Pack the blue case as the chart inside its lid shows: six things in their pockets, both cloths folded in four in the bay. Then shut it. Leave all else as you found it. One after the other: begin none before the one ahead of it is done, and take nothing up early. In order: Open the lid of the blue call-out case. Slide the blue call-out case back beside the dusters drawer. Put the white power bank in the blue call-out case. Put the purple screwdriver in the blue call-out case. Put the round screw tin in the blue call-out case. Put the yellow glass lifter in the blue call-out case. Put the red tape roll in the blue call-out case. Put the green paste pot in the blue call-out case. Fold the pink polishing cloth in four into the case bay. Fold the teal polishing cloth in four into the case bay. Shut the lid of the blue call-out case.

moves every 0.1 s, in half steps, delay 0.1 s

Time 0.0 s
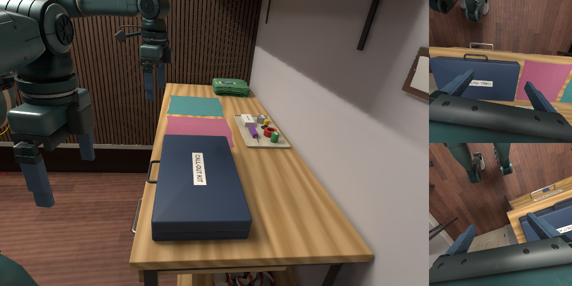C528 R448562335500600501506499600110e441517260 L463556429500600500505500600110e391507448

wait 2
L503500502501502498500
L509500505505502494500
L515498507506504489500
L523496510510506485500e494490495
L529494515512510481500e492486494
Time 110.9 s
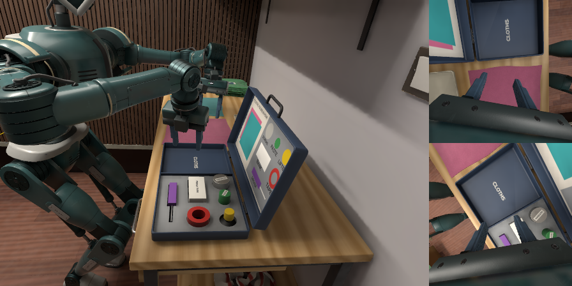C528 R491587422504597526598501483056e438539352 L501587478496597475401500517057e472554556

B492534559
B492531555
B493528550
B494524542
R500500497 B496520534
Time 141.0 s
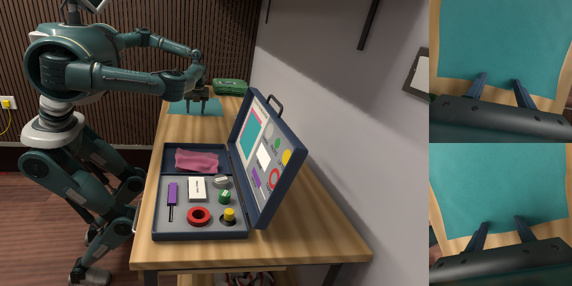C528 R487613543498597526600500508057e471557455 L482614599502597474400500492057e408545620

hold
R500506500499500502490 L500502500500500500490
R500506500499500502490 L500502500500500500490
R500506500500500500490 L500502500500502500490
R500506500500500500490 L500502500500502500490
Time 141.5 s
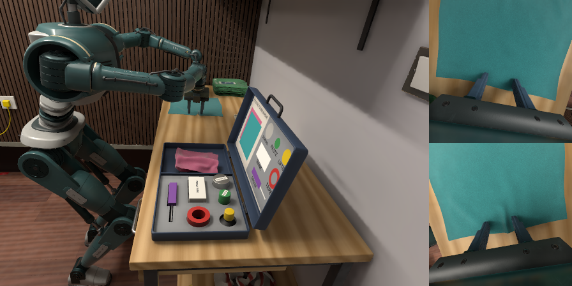C528 R487613543498597526600500508048e471557455 L482614599502597474400500492047e408545620

R500506500499500502490 L500502500500500500490
R500506500499500502490 L500502500500500500490
R500506500500500500490 L500502500500500500490
R498506499500500500490 L500502500500500500490
R498506499500502500490 L502502501500500500490
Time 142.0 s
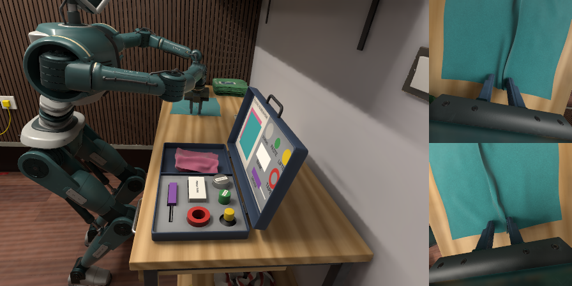C528 R487613543498597526600499508024e471558455 L482614599502597474400500493023e408545620

R500506500499502502490 L502502501500500500490
R501506498499500502491 L500502500500500500491
R501506498500500500495 L500502500500500500495
R500506500500500500495
hold
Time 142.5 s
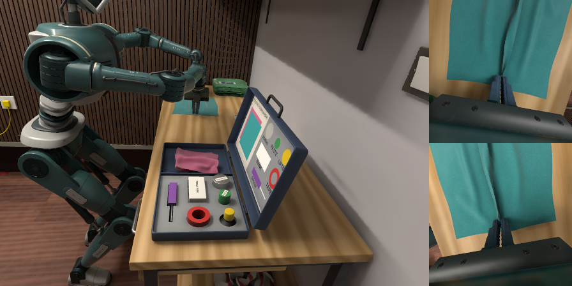C528 R487613543498596526600500507003e471558455 L482614599502597474400500493004e408545620

hold
hold
R500506500500500500490 L500502500500500500490
hold
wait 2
R499490502 L501488498
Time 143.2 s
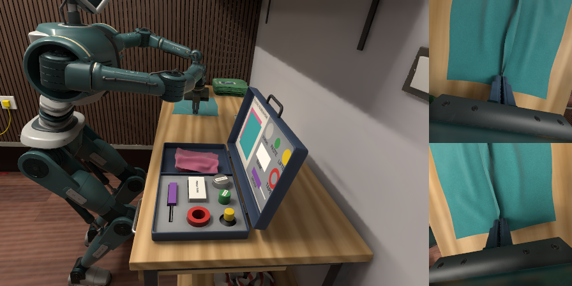C528 R487613543498597526600500508003e471558455 L482614599502597474400500493003e408545620

R499472504 L501470496
R502442504500498500500 L499440494500498500500e492478501
R504416498500496500500 L497416495500496500500
R506394492500492500500 L495396491500492500500
R509388489499490502500 L491390488500490500500
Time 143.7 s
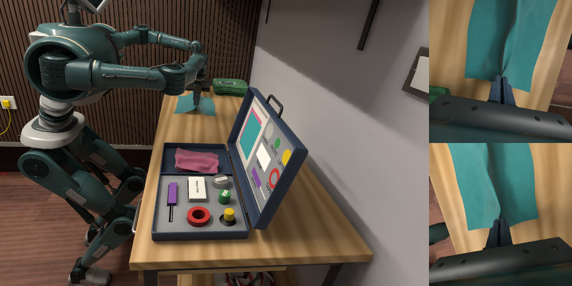C528 R487600543498597526600500509003e471552455 L482600598503597474400500491003e406541620

R513400487499488502500 L490400484500490500500
R515424484500486500500 L489422479499486502500
R528454471501480498500 L491452463500480500500
R545476456501472498500 L493476444501472498500
R565488437501462496500 L496488415501462496500e498488499
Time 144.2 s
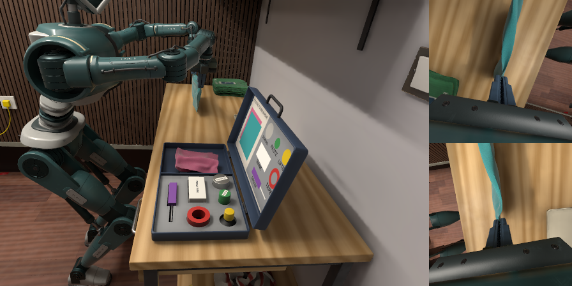C528 R494579536494597525596499527003e472540453 L479579589508597476404501473003e403537621

R581492424502456494500 L500492390501456493500e509482495
R592492409503450492500 L506492367502450491500e534474486
R594494406506448492500 L508492354503448492500e562464473
R590496408509450489500 L512494352505450491500e586454456
R578498417509454489500 L513496360505454491500e594444439
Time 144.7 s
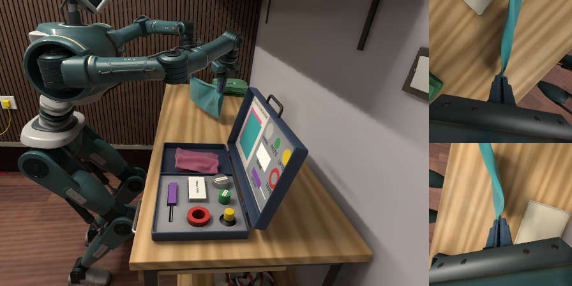C528 R517577514490596526576491564003e474540444 L481577555524596487424510436003e415528615

R560496427509464489500 L512496382506464492500e590452434
R537500440510476490500 L510500406507476491500e574460436
R514510453510488490500 L500510436507488491500
R494520465510496490500 L489520459510496490500
R479530471510500490500 L478532470512500491500
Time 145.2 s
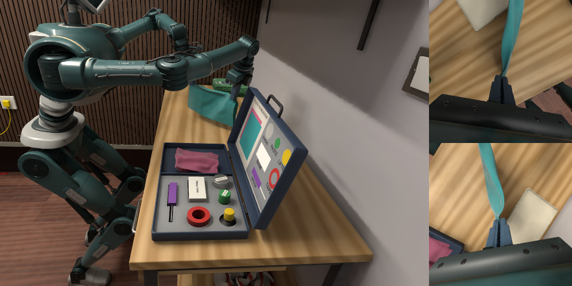C528 R526578499492595531561480576003e475541436 L482578534532595499438520424003e430520603

R471540469513500490500 L469540471513500490500
R466542463513500490500 L464542464513500490500
R461542456513500490500 L462542455513500490500
R457546451514500488500 L458546449513500490500
R455552447516500490500 L455554447514500488500
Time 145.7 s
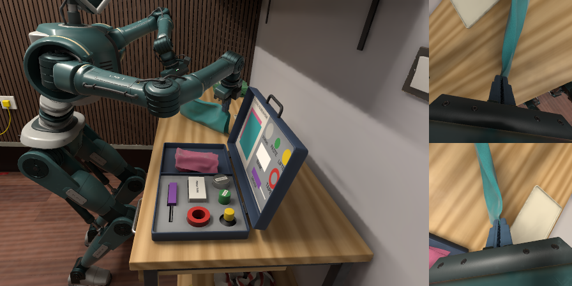C528 R516590488503590543558463572003e470554406 L473590523542590511441536428003e443518588

R457564445513500490500 L457566445513500490500
R457576448511500493500 L457578445512500491500e564528387
R463578456511498493500 L463576456509500492500e551538393
R472566468511498493500 L472566468509500492500e538540410
R485538483507500495500 L485540483
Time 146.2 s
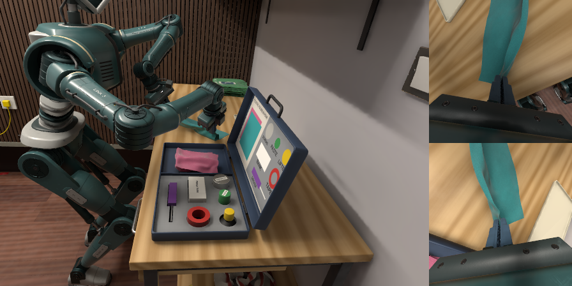C528 R507606477509585552555452568003e459563389 L464606512549585520445548432003e455523566

R495514493 L495514493501500498500
hold
hold
R500500500500500500520 L500500500500500500520
hold
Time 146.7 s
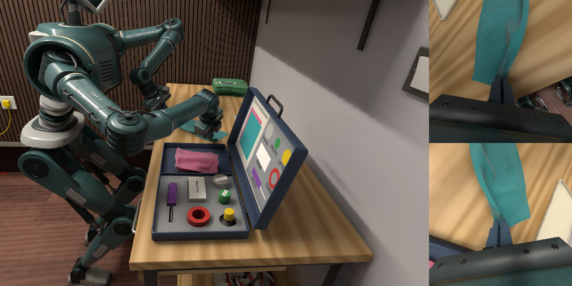C528 R506610475510584554555450567005e455566385 L462610510551584521445550433008e458526560

hold
hold
R500498500 L500496500
R500482500495502503500 L502482501496500505500
R500464497488504509500 L502464504490504510500
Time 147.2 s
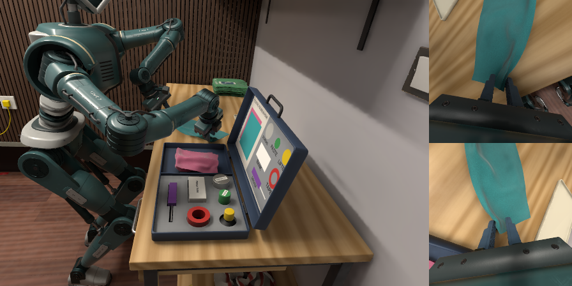C528 R506608475510584553555451568023e456565385 L463608510550584520445549432023e457526561

R497452498483506515500 L505452507483506515500
R492450494480510520507 L508448509479510517507
R483458489480522522500 L522458515475524519500
R472468491482534526520 L536470518475538519520e437504621
R461480495489544527500 L551478520475550516500e434510603
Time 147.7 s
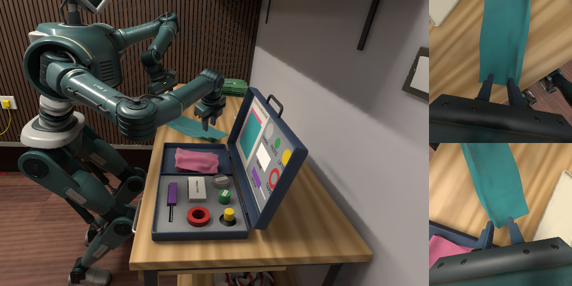C528 R502597473501593538573474563038e461557390 L467598513536593496427526436039e446522587

R454484500495552529500 L559482516476558514500e441520588
R453488504499558527507 L561486513477562513507
R456490511503560522500 L563488507481564511500
R457494519506562518500e486494482 L563492501484566510500e507560511
R461502527509566512500 L557500492487568507500e528564487
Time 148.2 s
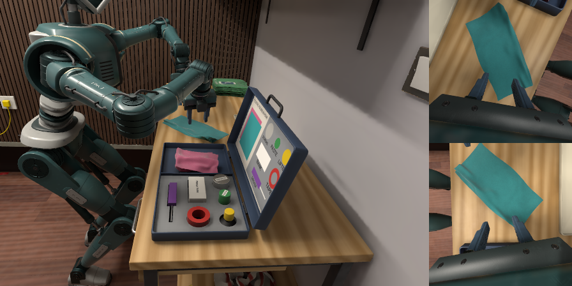C528 R490594475499592538598493519050e459555387 L482594516513592464402506481050e438532600

R466510534509570507500 L553510488491572505500
R472518539509570505500 L549518480492572504500
R478522541509570505500 L543524475493572505500
R487522543509568502500 L534526476495568503500
R493522538507560501500 L525522479496558502500
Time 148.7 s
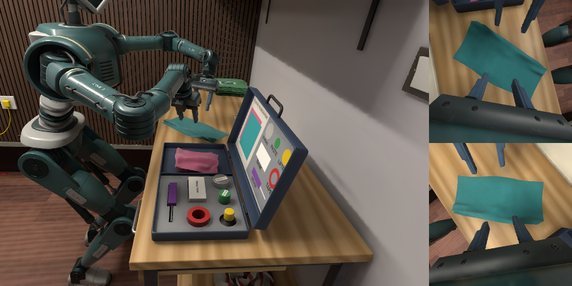C528 R483598485520590540590499457050e461558390 L494599511481589459410501543050e451544586

R496518530506544499500 L515518484499544502500
R500512520504530498500 L510512487499530502500
R501506508503516500500 L505508494
hold
R500500500500500500500
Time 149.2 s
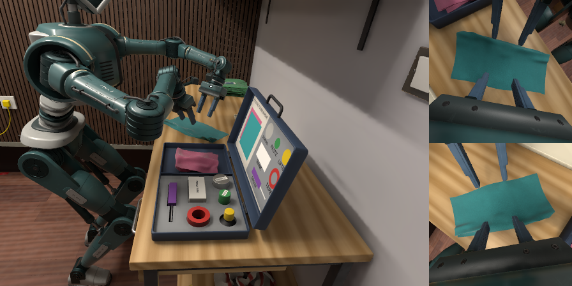C528 R483601490530588537578500437050e464561395 L497601508470588463422500563050e456547576

hold
hold
R498522503 L498522503500502500500
R494542508 L493542505
R492550507500502500500 L493550505
R495542503 L495542503
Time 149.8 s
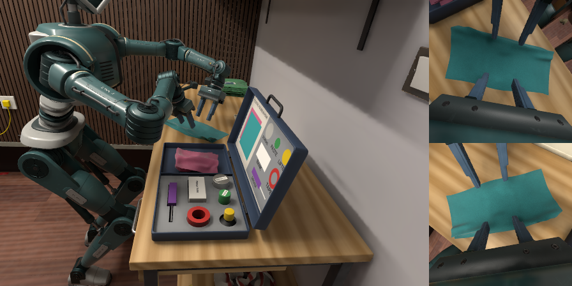C528 R482608491530588536577500437050e463565396 L496608509470588464423500563050e455551577

R498534503 L498536503
R499528502 L499528502
R500516500 L500516500
hold
hold
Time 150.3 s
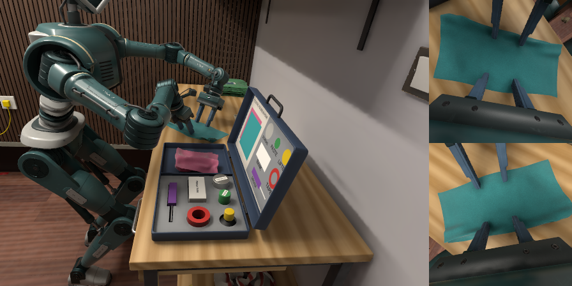C528 R482613492530588537577500437050e462568396 L495613509470588464423500563050e455553577

R498508499499500502490 L500506500500502500490
R498508499499500502490 L500506500500502500490
R498508499499500502490 L500506500500500500490
R501508498497500500490 L501506498500500500490
R501508498497500500490 L501506498500500500490
R501508498499500502490 L500506500500500500490
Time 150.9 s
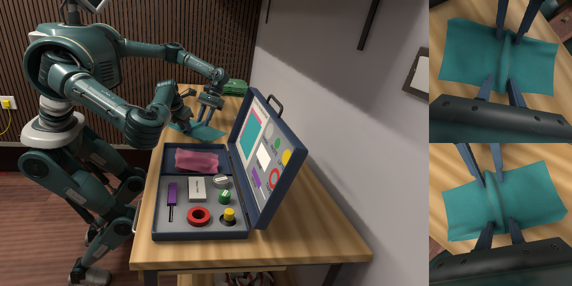C528 R481613492530588537577500437030e462568396 L495613509470588464423500564030e455554577

R501508498499500502490 L500506500500500500490
R501508498499500502490 L500506500500500500490
R501508498499500502490 L500506500500500500490
R501508498499500502493 L500506500500498500494
R498508499499500502494 L500506500500498500494
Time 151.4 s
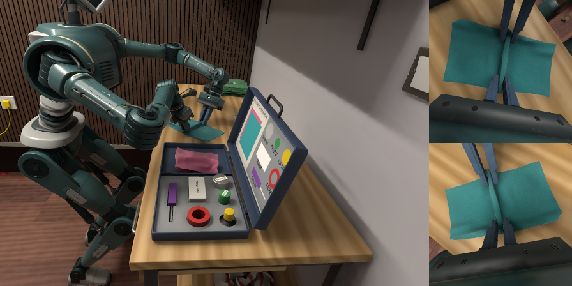C528 R482613491530588537577500437009e462568396 L495613509470588463423500564007e455554577

R498508499497500500495
R500508500497500500495
R501508498499500502500
hold
hold
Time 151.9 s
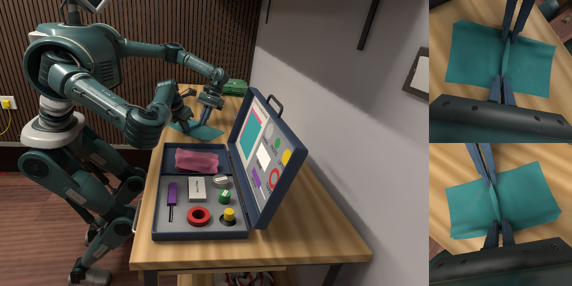C528 R482613492530588537577500437008e462568396 L495613509470588463423500563004e455554577

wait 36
R502492501 L498490499
R503472502 L497470498
R503440502e512462504 L498438499e502460507
R500412500500498500500 L497410500501498498500
R501388498500496500500 L499388502501496498500
